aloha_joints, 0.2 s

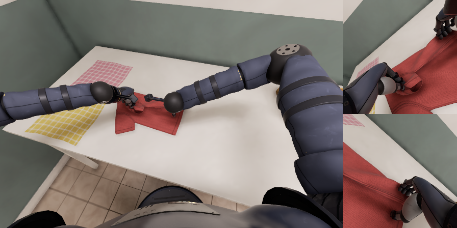R joints 91 19 -119 105 -138 79 -59, 533 -64 18, 7 -2 -100, 95 -31 8, 57, tips 15 9 124, 21 81 126, 4 81 125, -12 82 122, -28 85 110. L joints 82 47 -103 108 44 -51 63, 555 149 38, 2 -1 -100, -95 30 -2, 0, tips 14 -42 126, 22 -53 126, 4 -51 126, -13 -47 121, -27 -49 109. Torso joints 658. Base. Head -5 55. Camera 122 -6 559, 57 -5 -82, -9 -100 0
[1.432, 0.821, -1.800, 1.887, 0.765, -0.883, 1.092, 0.00, 0.014, -0.042, 0.126, 0.022, -0.053, 0.126, 0.004, -0.051, 0.126, -0.013, -0.047, 0.121, -0.027, -0.049, 0.109, 1.580, 0.324, -2.077, 1.837, -2.407, 1.384, -1.037, 0.59, 0.015, 0.009, 0.124, 0.021, 0.081, 0.126, 0.004, 0.081, 0.125, -0.012, 0.082, 0.122, -0.028, 0.085, 0.110, 0.658, 0.000, 0.000, 0.000, -0.086, 0.959]

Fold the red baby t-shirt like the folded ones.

[1.444, 0.818, -1.785, 1.889, 0.759, -0.891, 1.093, 0.00, 0.020, -0.082, 0.106, 0.019, -0.030, 0.116, 0.005, -0.041, 0.120, -0.013, -0.047, 0.121, -0.027, -0.049, 0.109, 1.577, 0.327, -2.078, 1.826, -2.409, 1.373, -1.043, 0.72, 0.015, -0.001, 0.124, 0.021, 0.083, 0.126, 0.004, 0.082, 0.125, -0.012, 0.083, 0.122, -0.028, 0.086, 0.110, 0.658, 0.000, 0.000, 0.000, -0.088, 0.959]
